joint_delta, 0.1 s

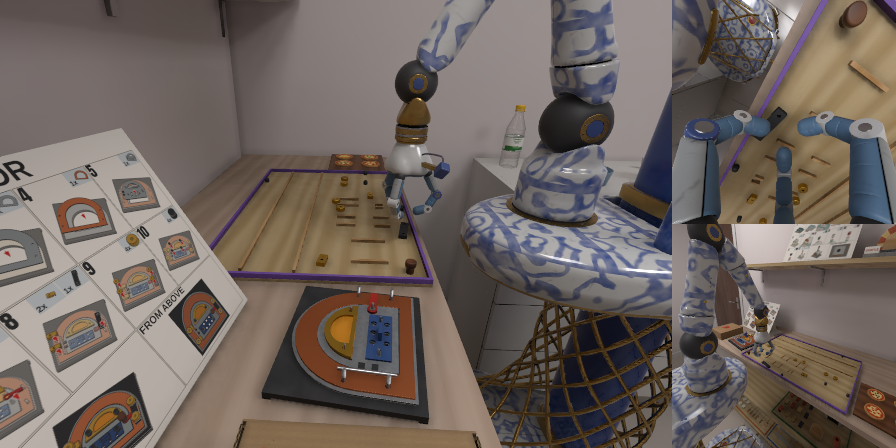R joints -5 10 -5 140 2 31 -4, 349 1 64, 0 1 -100, 100 3 0, 34, tips 0 -25 132, 21 12 133, -21 12 132. Torso joints 550. Base. Camera 451 669 348, 5 -90 -42, -100 -6 1

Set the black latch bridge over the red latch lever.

R508541485517524441560500t500501500i500500500m499500500 B500500500
